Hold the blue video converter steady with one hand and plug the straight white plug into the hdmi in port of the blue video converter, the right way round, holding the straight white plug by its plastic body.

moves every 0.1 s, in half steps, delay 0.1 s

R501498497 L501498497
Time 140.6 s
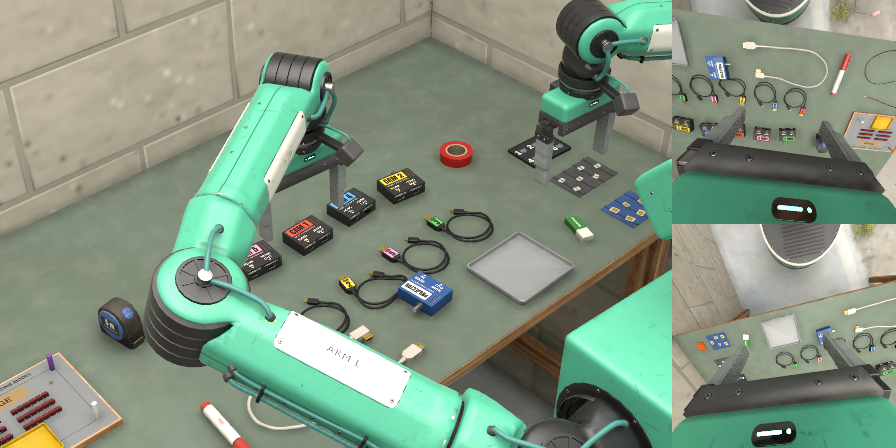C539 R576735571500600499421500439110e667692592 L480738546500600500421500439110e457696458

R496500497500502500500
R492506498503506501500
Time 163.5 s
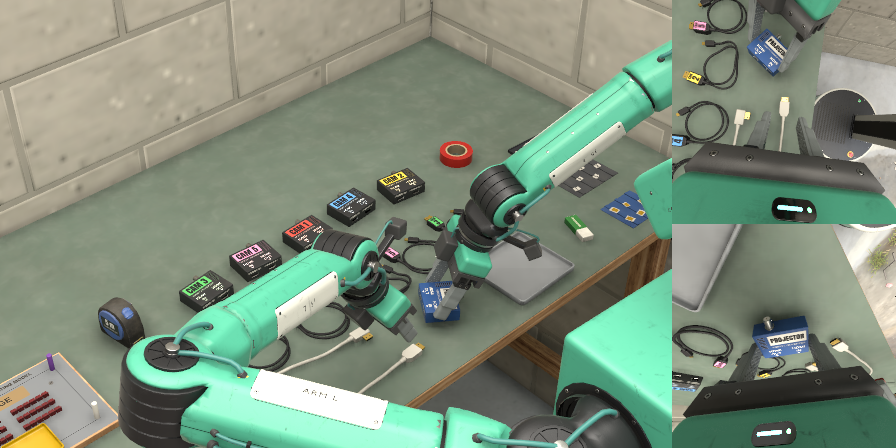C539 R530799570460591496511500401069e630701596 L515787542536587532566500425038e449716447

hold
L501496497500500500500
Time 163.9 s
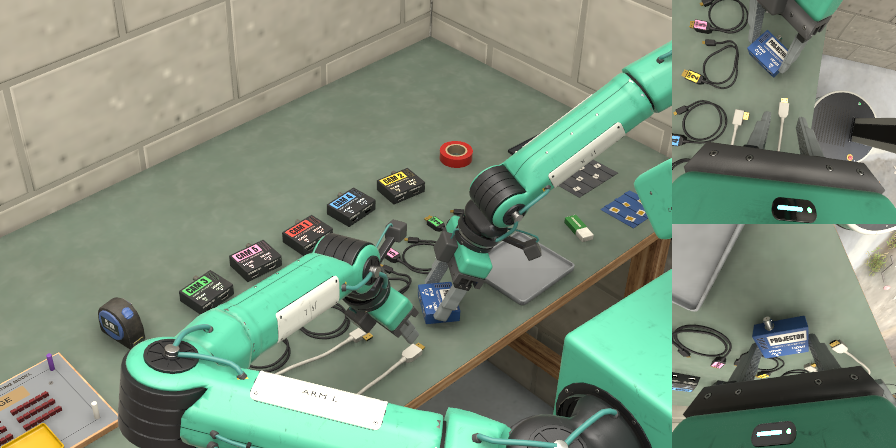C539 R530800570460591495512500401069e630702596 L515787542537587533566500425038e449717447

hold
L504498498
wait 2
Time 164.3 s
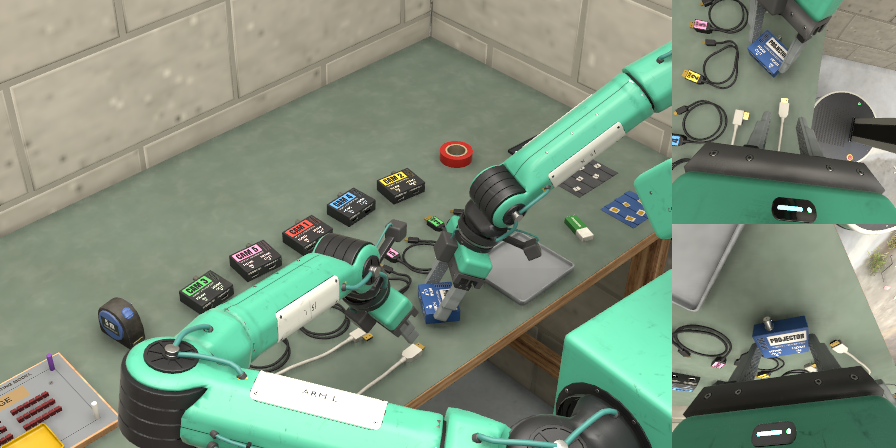C539 R530800570460591496512500401069e630702596 L515787542537587533566500425038e449717447

hold
R504502498500494500500 L504504500500496500500e500498504
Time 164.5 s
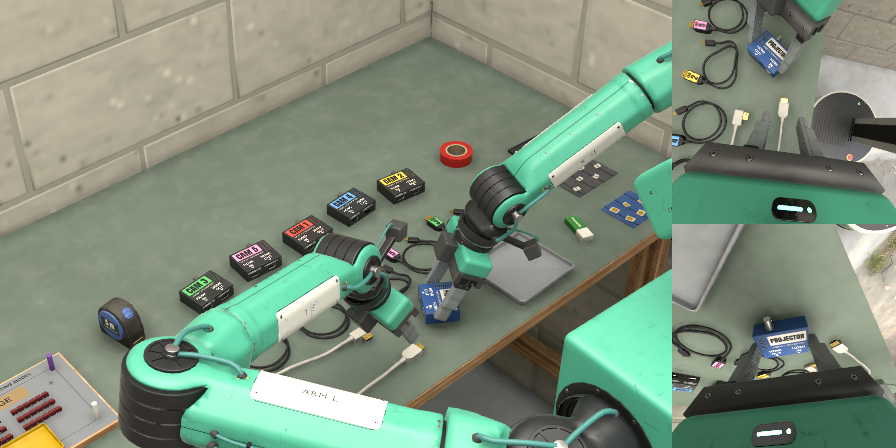C539 R530800570460591496512500401069e630702596 L515787542537587533566500425038e449717447

R504506498500490500500 L508508498501492497500e502496504
R502504499 L506506499e501500502
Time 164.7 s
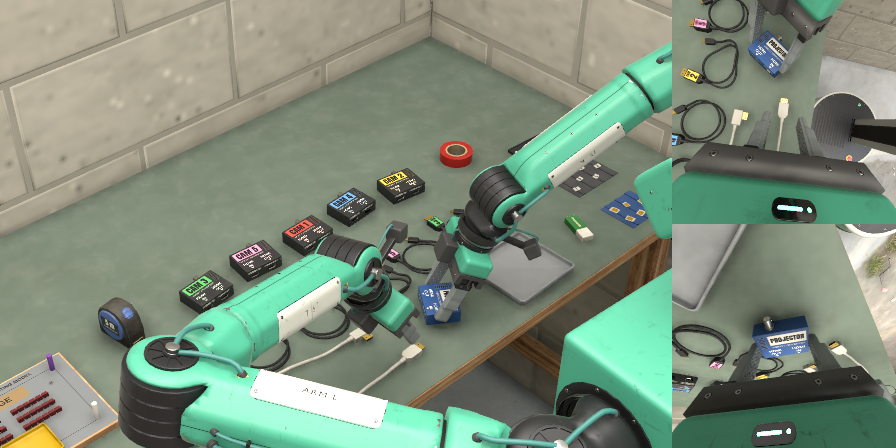C539 R530800570460591494515500401069e630702597 L516788542536587534568500427038e449717447

Le499506503
hold
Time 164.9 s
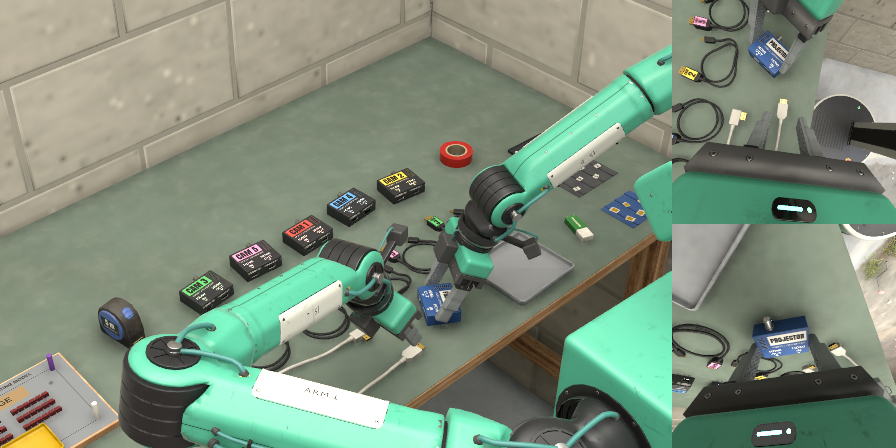C539 R530800570460591493516500401069e630703597 L516788542536587534569500428038e449716447

hold
hold
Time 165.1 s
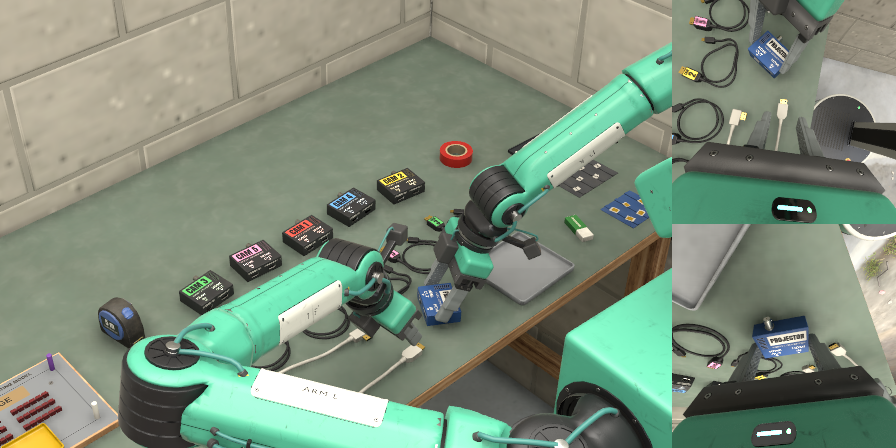C539 R530800570460591493516500401069e630703597 L516788542537587534569500428038e449717448

hold
L505508502500498500500
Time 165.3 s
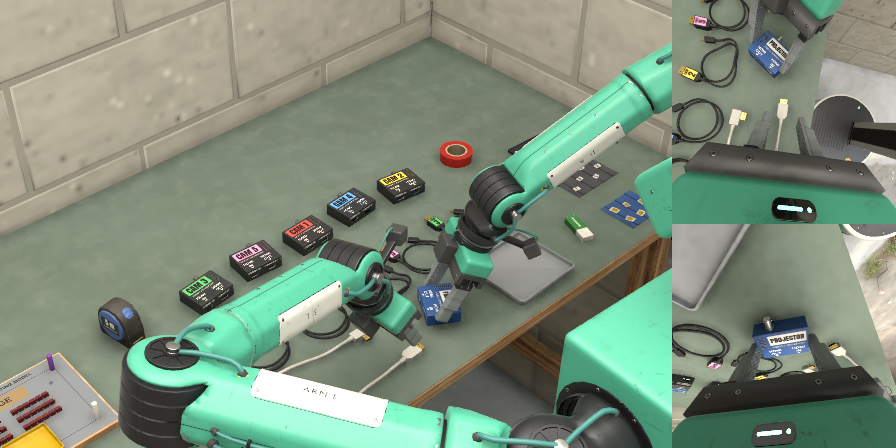C539 R530800570460591493516500401069e630703597 L516789542537587534569500428038e449717448

L507522505
L510538510501498502500
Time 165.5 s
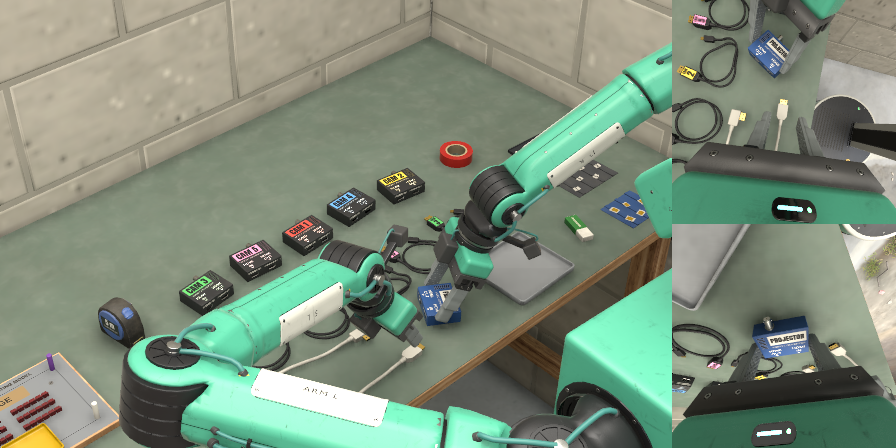C539 R530800570460591493516500401069e630703597 L517791543536586535570500428038e449718449

L514548513
L515542510500498500500
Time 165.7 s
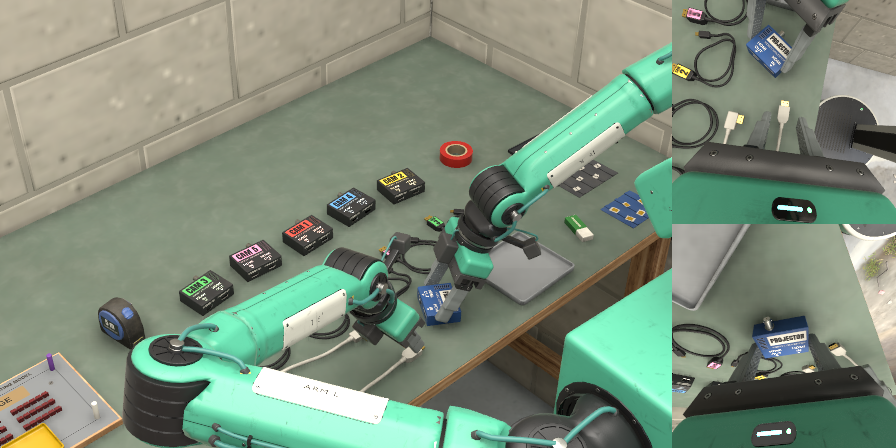C539 R530800570460591493516500401069e630703597 L518795544536587535570500429038e450719450

L511534508500498500500
R502500499503500501500 L507524505
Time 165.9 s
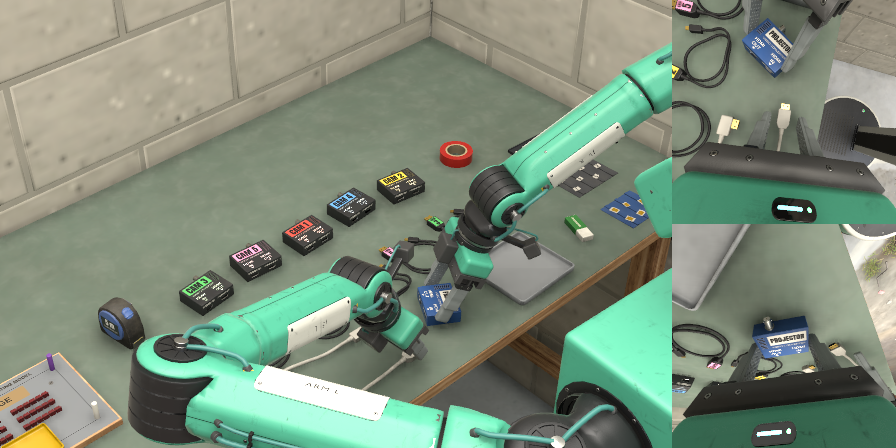C539 R530800570460591493516500401069e630703597 L519800545536587535570500429038e450721453

L505516502
L503508501
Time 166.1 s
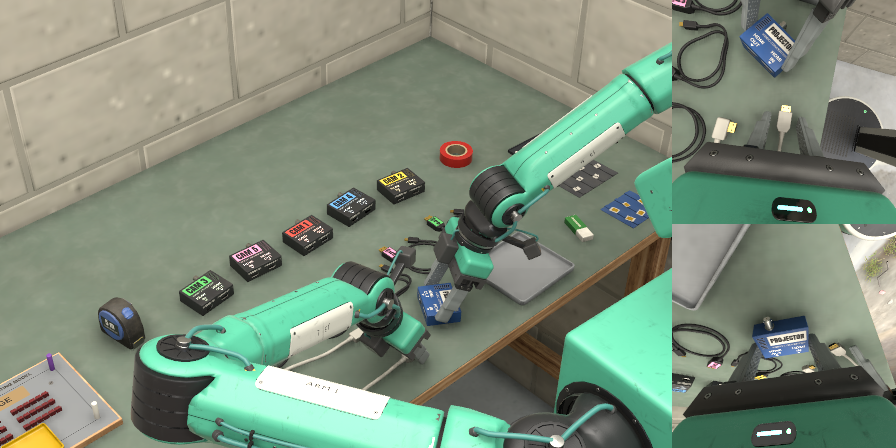C539 R530800570460591494516500401069e630702597 L520803546535587535571500429038e451724455

hold
hold
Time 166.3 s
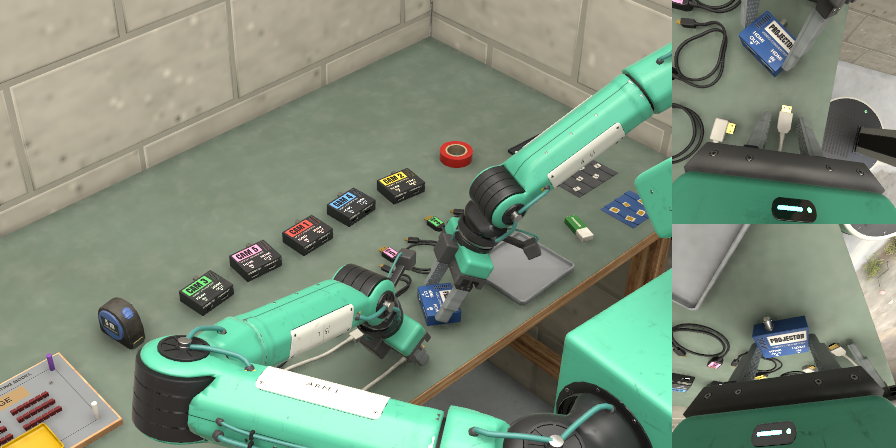C539 R530800570460591494516500401069e630702597 L520803546535587535571500429038e451724455

L502498499500500500462
hold
hold
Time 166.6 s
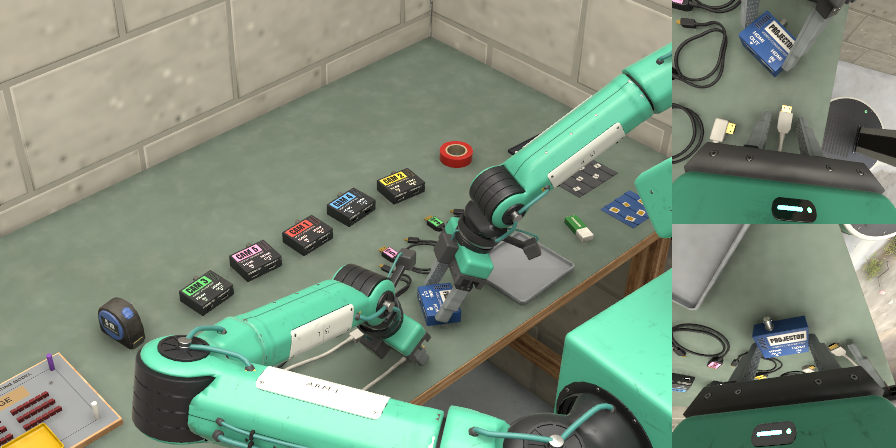C539 R530800570460591494516500401069e630702597 L520803546535587535571500429024e451724455

hold
hold
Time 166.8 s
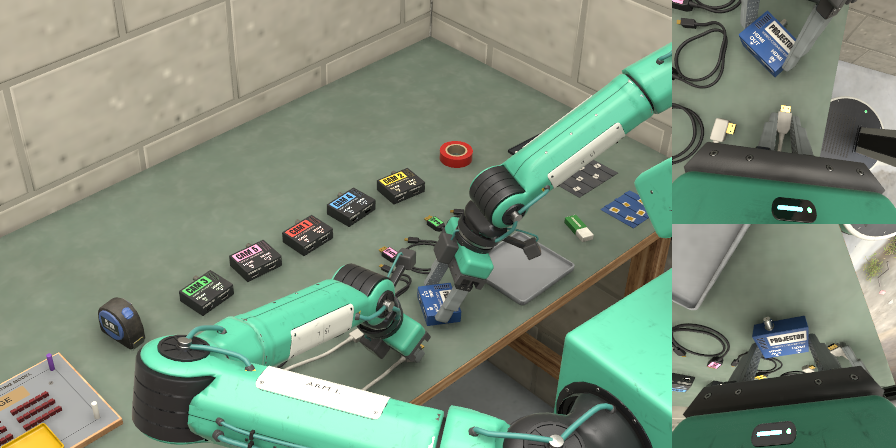C539 R530800570460591494516500401069e630702597 L520803546535587535571500429019e451724455

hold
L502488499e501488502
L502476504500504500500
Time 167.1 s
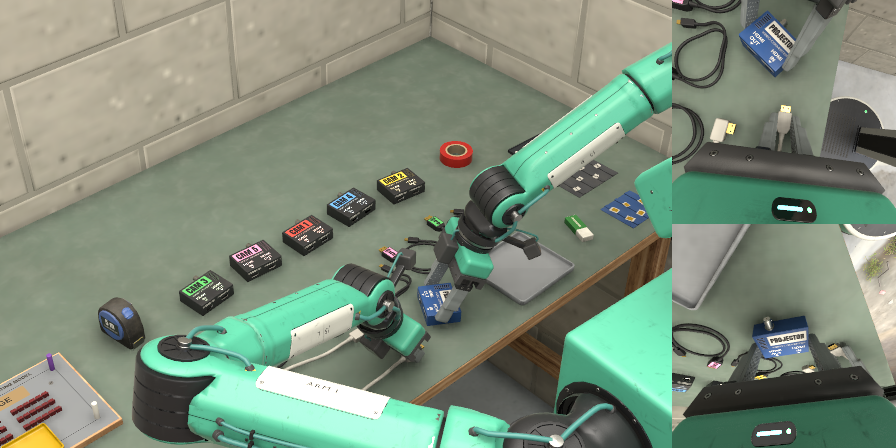C539 R530800570460591494516500401069e630702597 L520803546535587535571500429019e451724455

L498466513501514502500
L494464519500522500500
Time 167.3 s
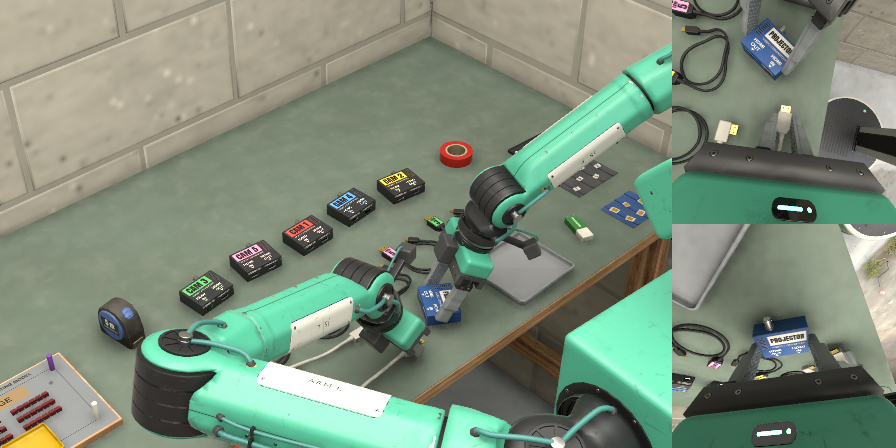C539 R530800570460591494516500401069e630703597 L519799547537587534567500426019e451721456

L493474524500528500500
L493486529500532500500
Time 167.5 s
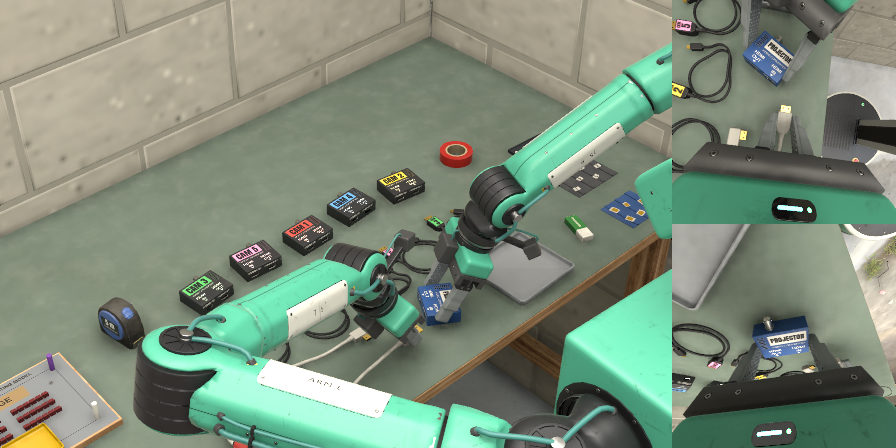C539 R530800570460591494516500401069e630703597 L518796550540587529559500419021e451722458

L491494530500534500500
L490498528500534500500
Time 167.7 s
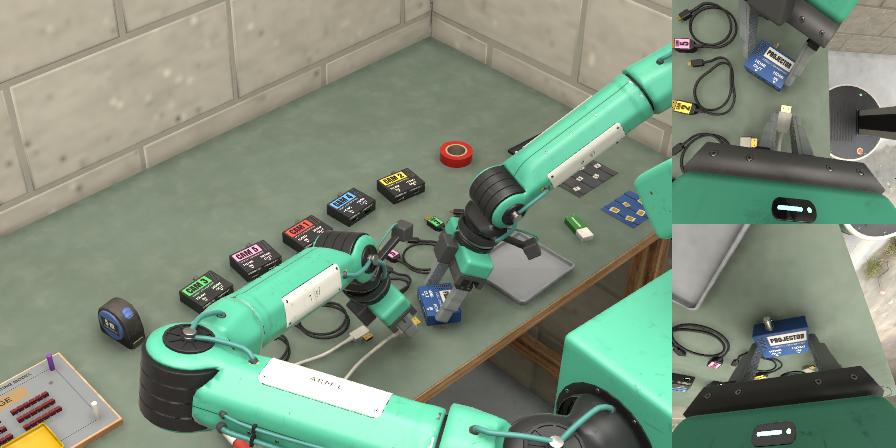C539 R530800570460591494516500401069e630703597 L517795554544587524548500412019e452724461

L490500528500534500500
L493500529500532500500
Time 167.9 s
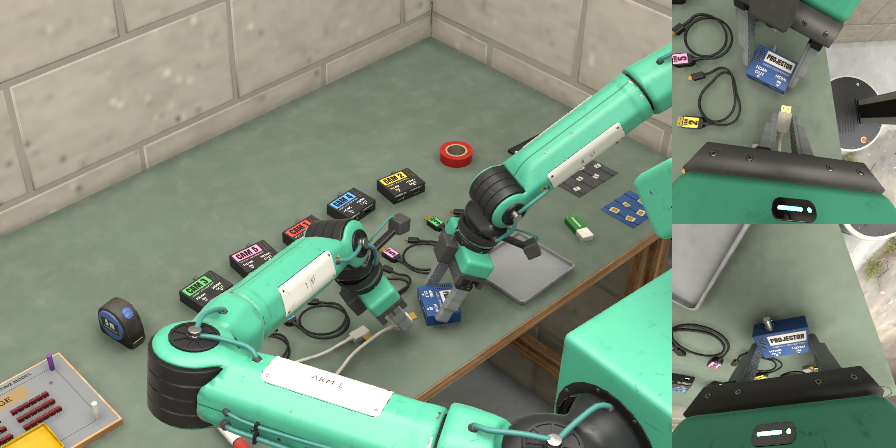C539 R530800570460591494516500401069e630703597 L516795556546587519539500408019e453726463

L495504525500530500500
L497510520501526502500
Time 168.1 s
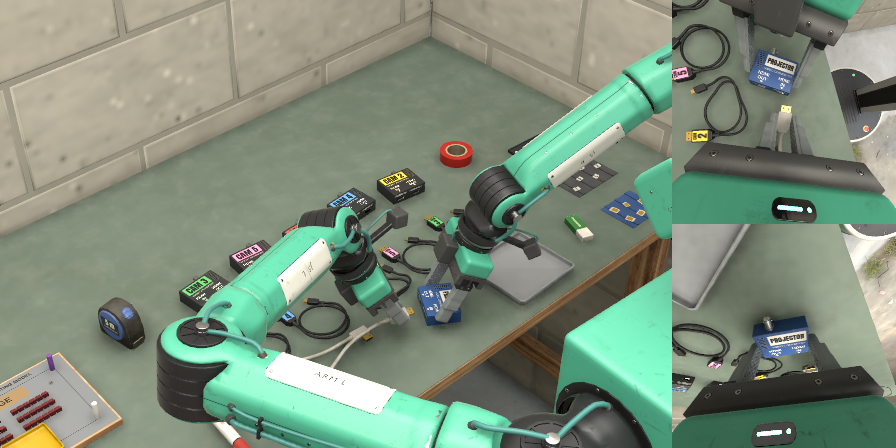C539 R530800570460591494516500401069e630703597 L515796560548587511524499403019e456729469

L502516512501514502500e512508527
L507518505500506500500
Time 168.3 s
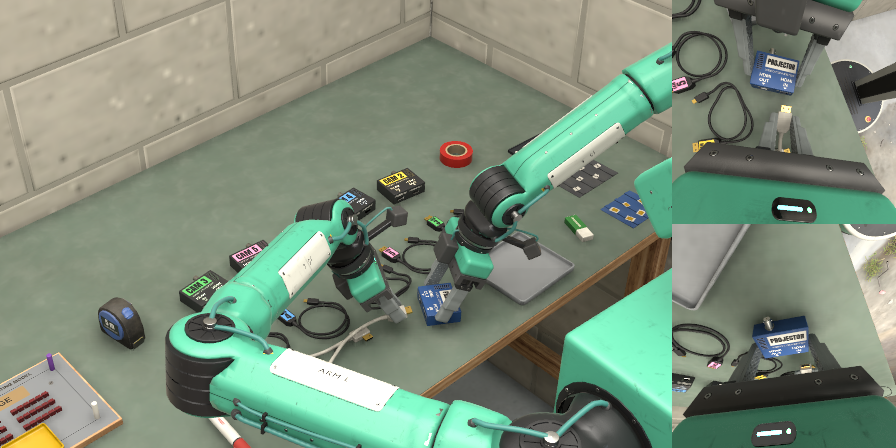C539 R530800570460591494516500401069e630703597 L515797561549587509519499402019e457730471

hold
L502502499
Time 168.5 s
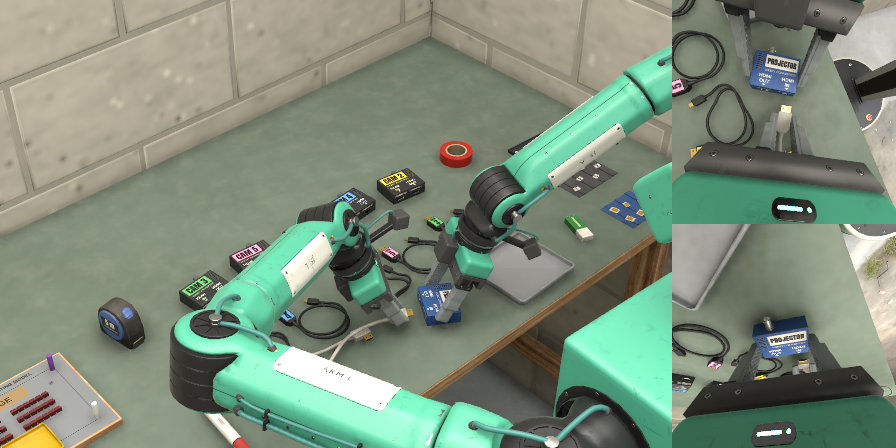C539 R530800570460591494516500401069e631703597 L515799562549587508517499401019e458731473

hold
hold
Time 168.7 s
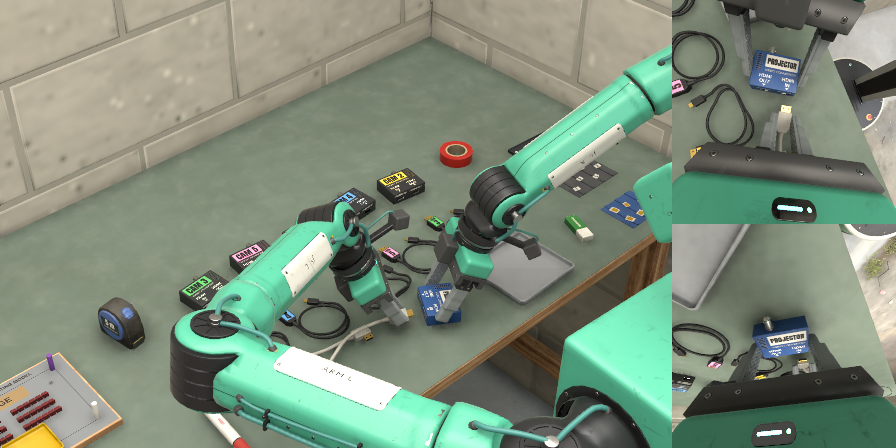C539 R530800570460591494516500401069e631703597 L515799562549587508517499402019e458731473

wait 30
L504500498501500502500
L504502500500500504500
